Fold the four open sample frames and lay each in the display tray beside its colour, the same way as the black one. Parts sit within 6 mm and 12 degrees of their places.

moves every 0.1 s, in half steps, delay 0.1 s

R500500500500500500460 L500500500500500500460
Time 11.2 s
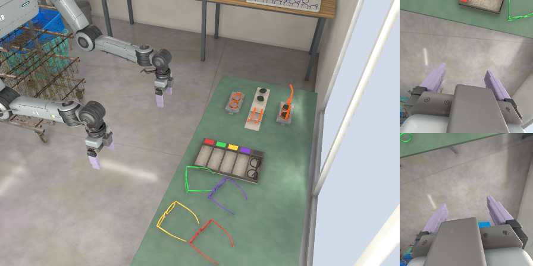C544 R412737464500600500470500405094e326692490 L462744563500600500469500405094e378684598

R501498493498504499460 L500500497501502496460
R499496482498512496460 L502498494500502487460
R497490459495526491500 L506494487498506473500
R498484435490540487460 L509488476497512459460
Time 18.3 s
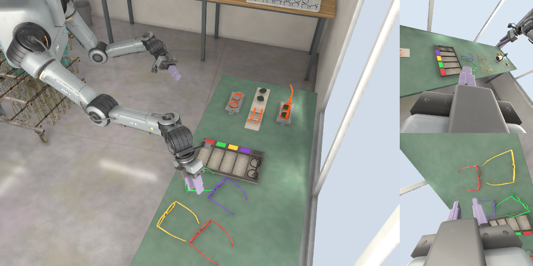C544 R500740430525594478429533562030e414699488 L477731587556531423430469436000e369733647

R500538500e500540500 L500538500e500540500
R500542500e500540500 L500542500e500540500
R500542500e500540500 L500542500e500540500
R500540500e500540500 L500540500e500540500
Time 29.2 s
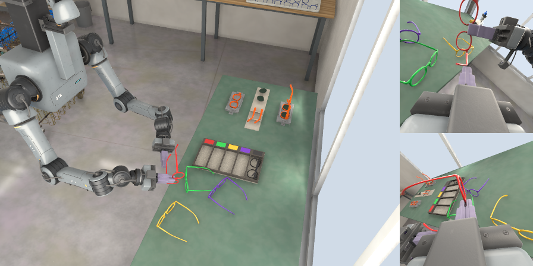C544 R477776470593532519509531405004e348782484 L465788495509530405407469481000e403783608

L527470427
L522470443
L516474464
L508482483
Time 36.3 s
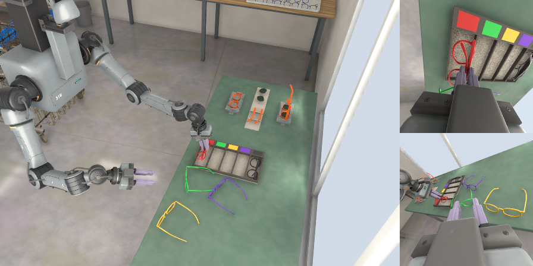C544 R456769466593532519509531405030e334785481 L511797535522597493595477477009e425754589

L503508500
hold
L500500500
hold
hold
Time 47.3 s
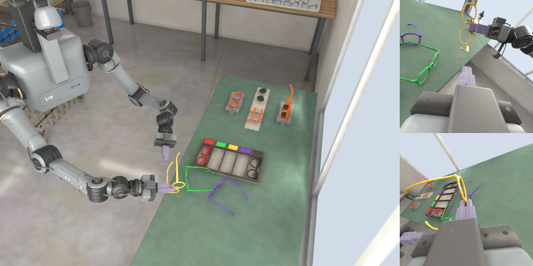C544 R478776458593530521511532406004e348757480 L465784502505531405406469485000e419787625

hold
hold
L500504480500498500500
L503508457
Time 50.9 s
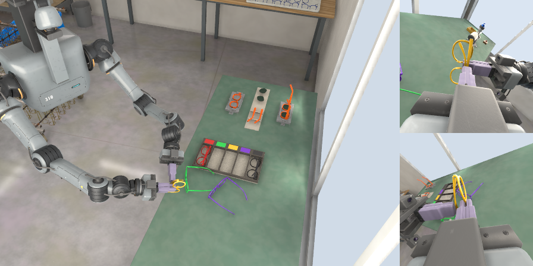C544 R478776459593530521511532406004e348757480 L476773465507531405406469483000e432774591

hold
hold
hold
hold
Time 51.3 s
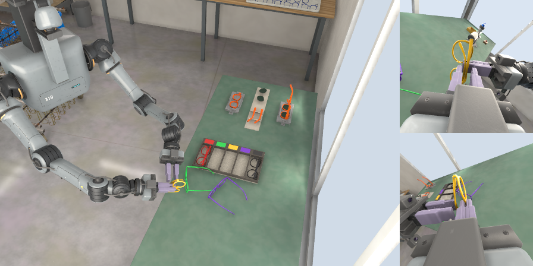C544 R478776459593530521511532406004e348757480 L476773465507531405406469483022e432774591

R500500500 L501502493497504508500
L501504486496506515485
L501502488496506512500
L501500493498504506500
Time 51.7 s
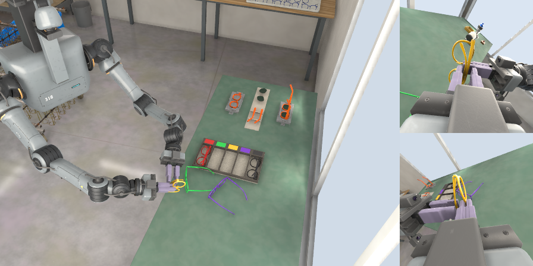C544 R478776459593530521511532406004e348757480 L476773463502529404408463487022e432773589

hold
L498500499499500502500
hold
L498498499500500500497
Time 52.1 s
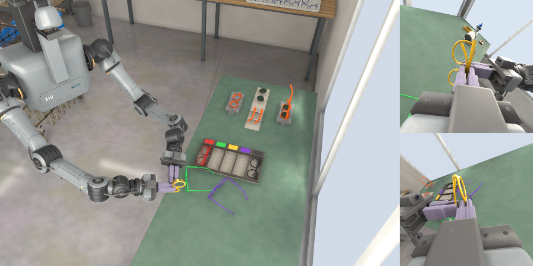C544 R478776459593530521511532406004e348756480 L476773463500529404409461488009e433772588

hold
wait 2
R502502501500500500510
R502500501500500500506
hold
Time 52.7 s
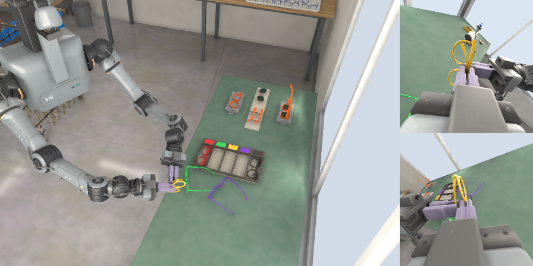C544 R478776459593530521511532406004e348756480 L476773463500529404409461488009e433772588

hold
R494498501
R484496498
R465488490 L502502501499498502500
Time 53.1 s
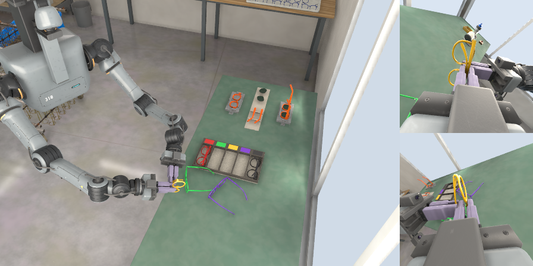C544 R478775459593530521511532406009e348757480 L476773463500529404409461488009e433772588

R444474484 L505502504499494504500
R429458477500504500491 L515504510501484508500
R421436474500506500500 L529508518502470517500
R420418470499510502500 L543512529500456526500
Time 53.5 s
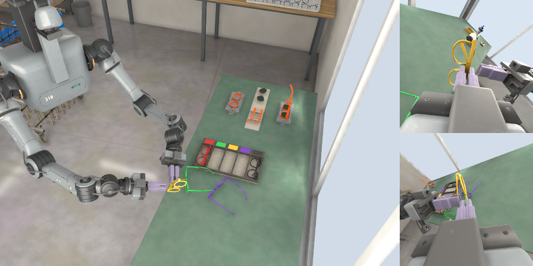C544 R467770456593530520510532406000e339764478 L477774463505529404411458483009e431774588

R422402466500516503500 L556514539501446531500
R426396467502522501500 L567516548501440537500
R428394466500526500500 L576516552502436540500
R435406469497524500500 L581518559503436541500
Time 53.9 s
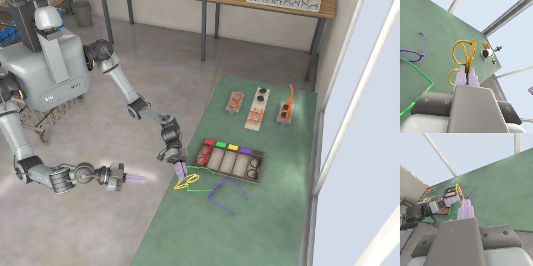C544 R449749449595531508498532405000e329767474 L489777472533534412436440452009e423781590

R447422476498520499500 L587518564504438544500
R465446483498512499500 L595516570504440544500
R483472492500506500500 L597514574504440544500
R495488496 L597516577505440545500
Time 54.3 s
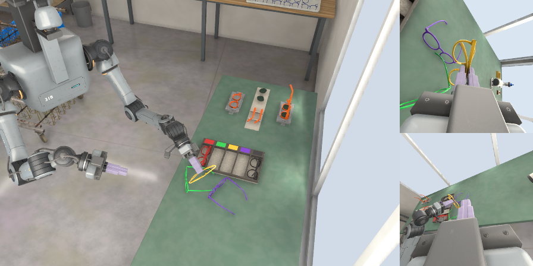C544 R437733444595531494484531406000e325765470 L508781486556552435486428432009e421780586

L594518582505440545500
L587520584504440547500
L575522582502440545500
L565522582501440544500
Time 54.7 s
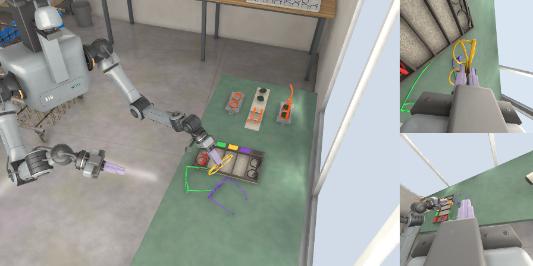C544 R436731443595531493483531407000e325765469 L528785503557574463542435436009e431770580

L551526581501442544500
L534528570499448540500
L522532556498458532500
L511532537498470522500
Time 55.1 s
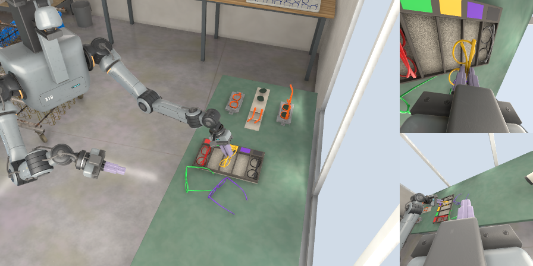C544 R437731443595531493483531407000e325765469 L540791520540590484583457464009e442755576

L504528521499482512500
L501520508501494506500
L500514503500498503500
hold
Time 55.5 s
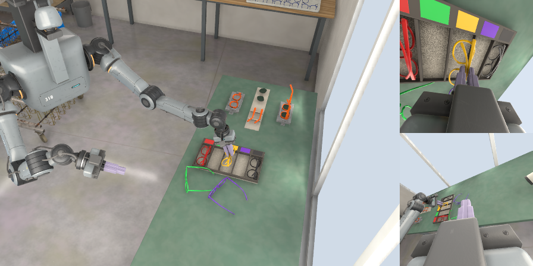C544 R436731443595531493483531407000e325765469 L541797526532594489592467478009e445750575

hold
L500500497
hold
hold
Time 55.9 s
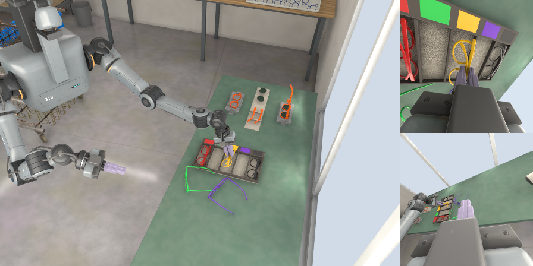C544 R436731443595531493483531407000e325765469 L541798526532594489592467479009e445749575

L502510501
L503520502500502503500
L502526501501502506500
L503524500
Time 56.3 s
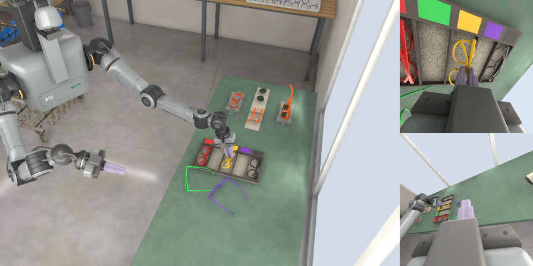C544 R436731443595531493483531407000e325765469 L542801526530595489592468478009e446748575

L501520498
L500516500
L500512500
L500506500500500500513
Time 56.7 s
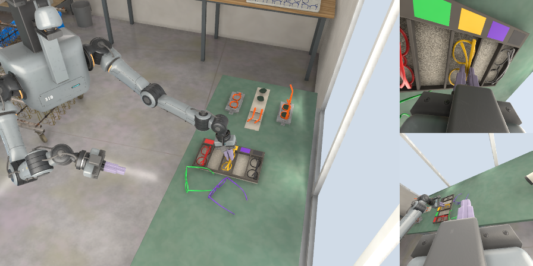C544 R436731443595531493483531407000e325765469 L542805526529595489592469478009e447746574

hold
L500502500
hold
hold
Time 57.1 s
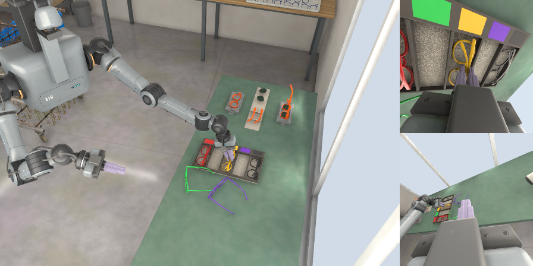C544 R436731443595531493483531407000e325765469 L542806526529595489592469478013e447746574

hold
hold
hold
L500492500
L498482499
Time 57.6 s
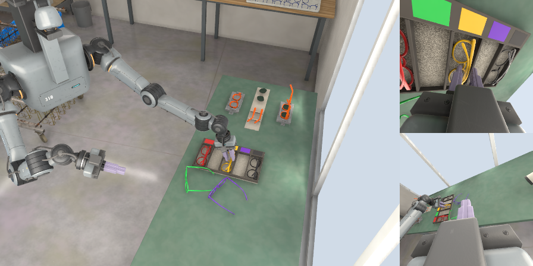C544 R436731443595531493483531407000e325765469 L542805526529595489592469478022e447746574

L489472494500500503500
L476464486501498506508
L450464470500494510500
L425470456499490514500
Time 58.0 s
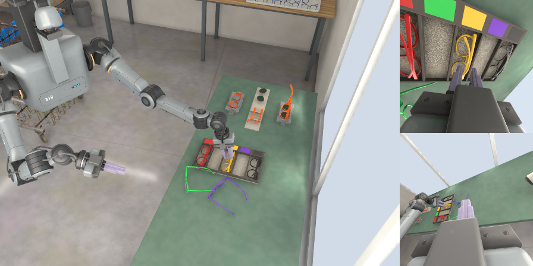C544 R437731443595531493483531407000e325765469 L538799524527596490594472479022e446747574

R497500500 L402480440500484520500e470520476
L386486431503482525500e471510469
R500500500 L381488429506480528500
L382488430507478526500
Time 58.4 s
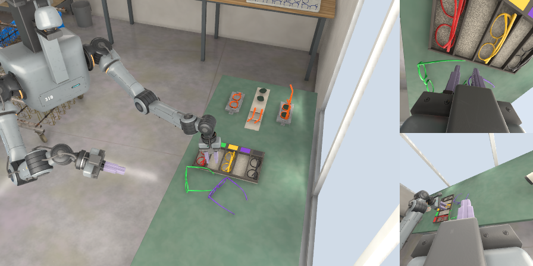C544 R436731443595531493483531407000e325765469 L516794510512599492599487490030e439752568

L391492434509478525500
L405498443507480523500
L430502460505486517500
L456508475504492511500
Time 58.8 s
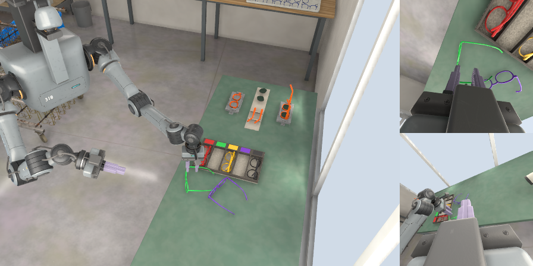C544 R436731443595531493483531407000e325765469 L493793497496600498600505505030e433748559

L479510488
L492510497
hold
L502502501
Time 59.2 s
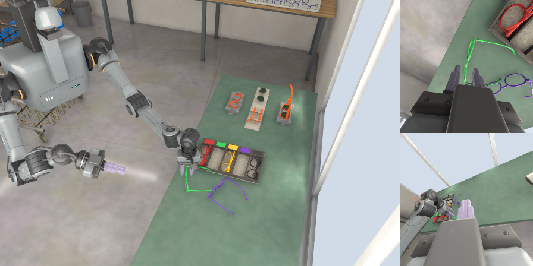C544 R436731443595531493483531407000e325765469 L489795495492600500599508508030e431747556

hold
hold
L500514500
L497530500
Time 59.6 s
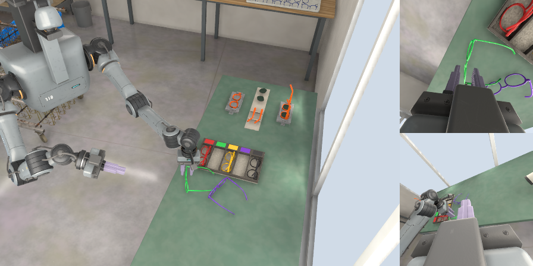C544 R436731443595531493483531407000e325765469 L489795495492600499599508508030e431747556

L497540500
L498538499
L498532499
L498524499
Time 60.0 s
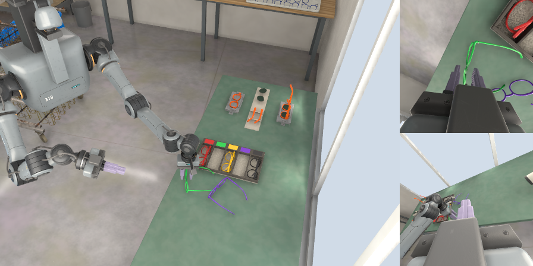C544 R436731443595531493483531407000e325765469 L489804495492600500599508508030e430748556

L500516500
L500508500
hold
hold
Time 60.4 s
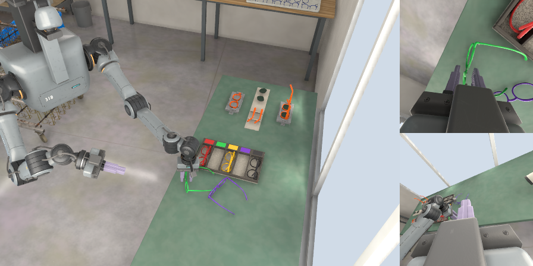C544 R436731443595531493483531407000e325765469 L489807495492600499599508508030e429748556

L500500500500500500470
hold
hold
L500500500
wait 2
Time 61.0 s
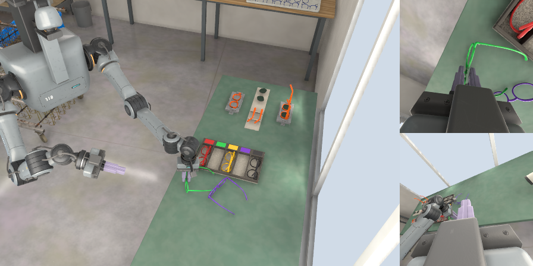C544 R436731443595531493483531407000e325765469 L489807495492600499599508508007e429748556

hold
hold
L497498500501500498500
L490494500500500497500
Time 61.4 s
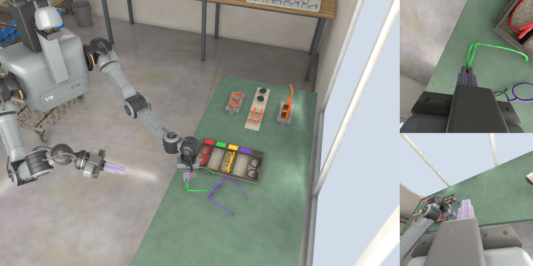C544 R436731443595531493483531407000e325765469 L488807495492600500599508508004e429748556

L483490499501500493500
L477486500501500488500
L478484498502500481500
L481486498501500476500
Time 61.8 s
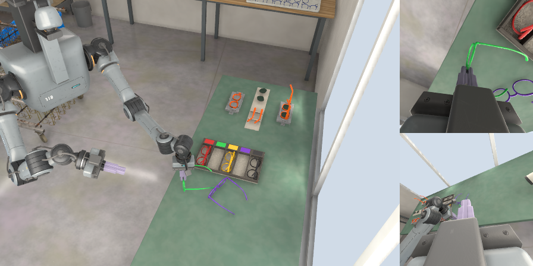C544 R436731443595531493483531407000e325765469 L485804494500600500600500508004e427755558

L486490499504500470500
L491490498504502465500
L498484496502508466500
L500478490499516469500
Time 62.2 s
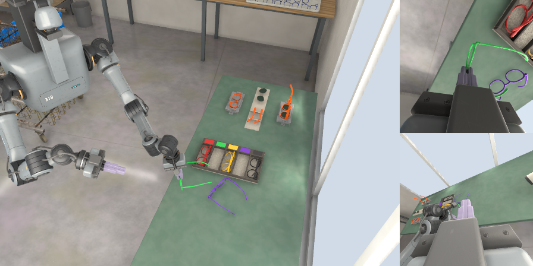C544 R436731443595531493483531407000e325765469 L482801494524597502597476506004e426763565

L503474480498532473500
L506470469497548478500
L507472462495560481500
L508476458492568481500
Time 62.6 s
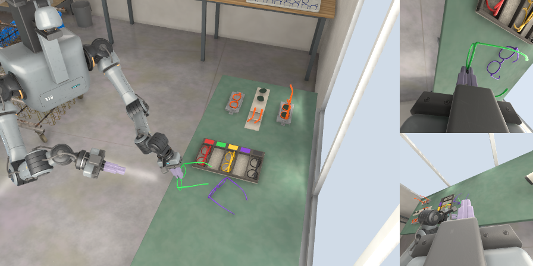C544 R436731443595531493483531407000e325765469 L483795489542590490588457479004e427767570

L506478454490570477500
L504476450491568473500e455532508
L504476447489566469500e457528507
L502474446489564466500e456522501
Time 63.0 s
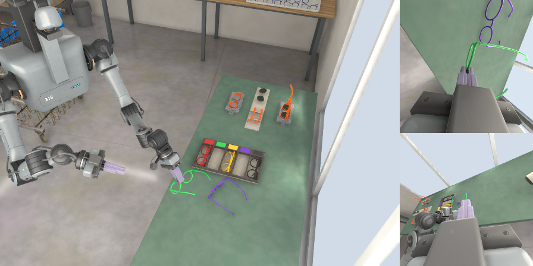C544 R436731443595531493483531407000e325765469 L484790478545581461557441443004e418774572

L498474448489562463500
L497474446488560460500
L492474448491560457500
L488474450490558454500
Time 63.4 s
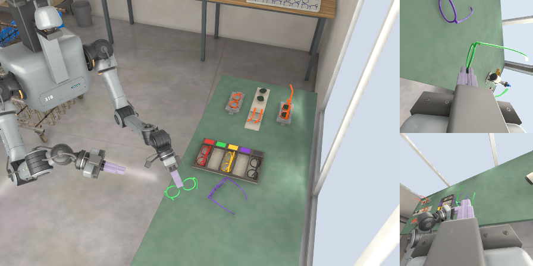C544 R436731443595531493483531407000e325765469 L483784466541563435506426433004e410778571

L484472452489558456500
L482470455491558457500e531484499
L478470457492558455500
L474468462489560456500
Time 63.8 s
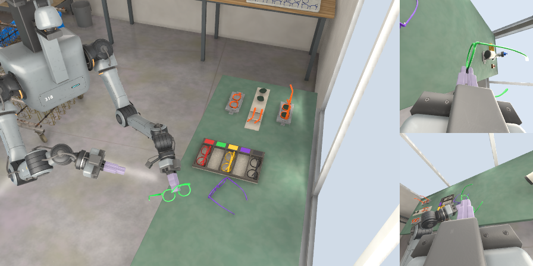C544 R436731443595531493483531407000e325765469 L479778456526546415453429447004e412776571

L469468468488560457500
L468468472488558457500
L466470476489556459500
L466470481489552463500
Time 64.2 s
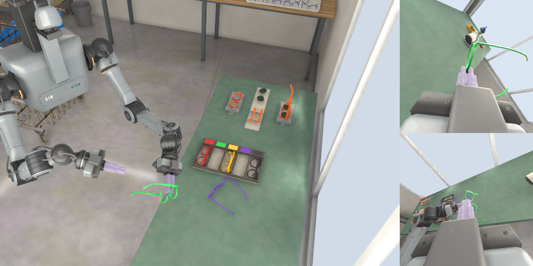C544 R436731443595531493483531407000e325765469 L472771449499533406416449483004e424768570

L474476487492542471500
L482484494495530481500
L490492497496516489500
L496498499499506494500
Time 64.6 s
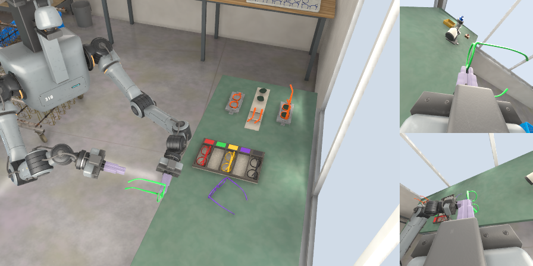C544 R436731443595531493483531407000e325765469 L467766446478529407406467511004e434756567

hold
hold
L501500498
hold
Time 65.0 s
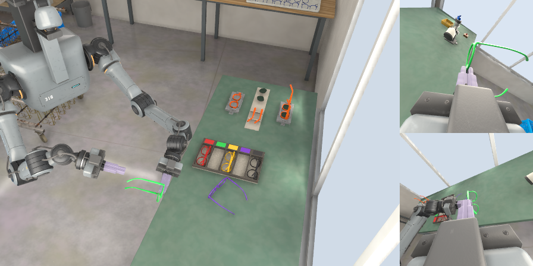C544 R436731443595531493483531407000e325765469 L467766446477530407406468513004e435755566

B500500501
B500500506
B500500514
B500500525
B500500535
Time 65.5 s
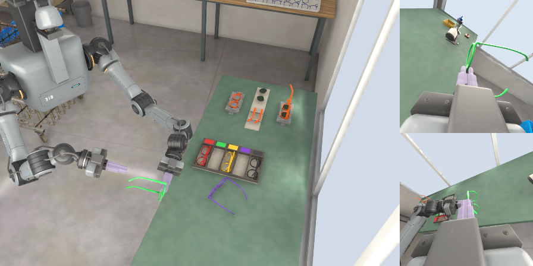C544 R439731445595531495485531406000e327765469 L469766448479530407406468511004e435754568

B500500544
B500500552
B500500560
B500500566
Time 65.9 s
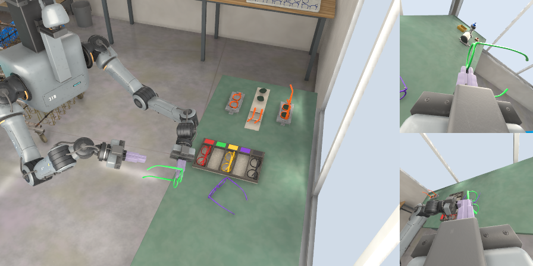C544 R456731461595531507497531405000e342765470 L485766468492530405405468498004e436755582

B500500571
B500500575
B500500577
B500500578
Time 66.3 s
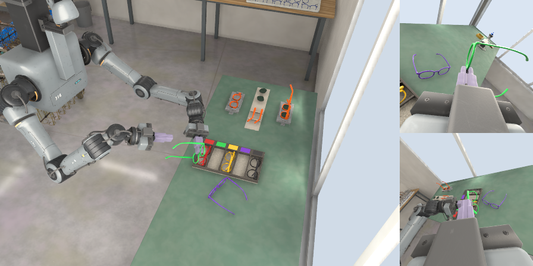C544 R478731491591531528518531407000e365765475 L505766504513530405408468478004e432754605

B500500578
B500500576
B500500572
B500500568
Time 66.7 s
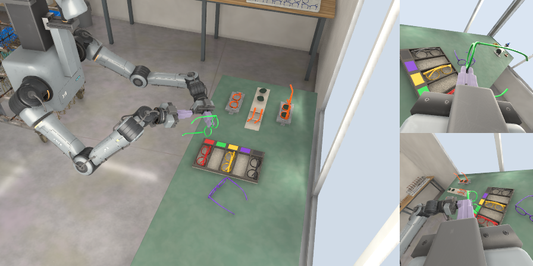C544 R495731529582531549540531414000e389765486 L518766548535530411416468456004e423754628

B500500562
B500500555
B500500547
B500500538
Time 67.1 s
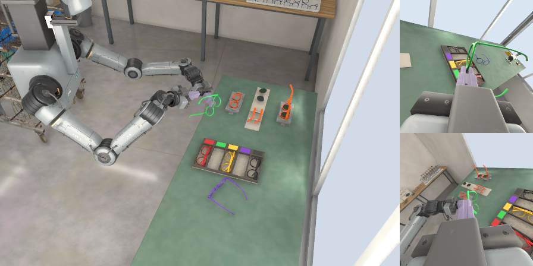C544 R501731562571531564556531423000e406765499 L520766585551530420426468441004e412754645

B500500528
B500500518
B500500508
hold
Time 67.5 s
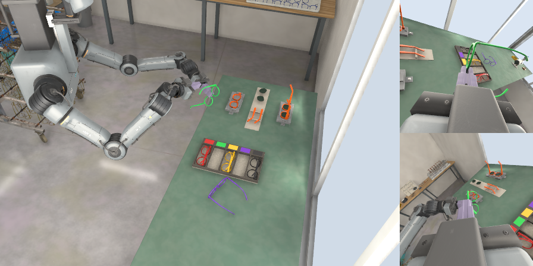C544 R502731577565531570562531428000e413765506 L519766603559530425432468434004e405754653

hold
R511508511500502500500 B500500500
R526516525501504498500
R541524545
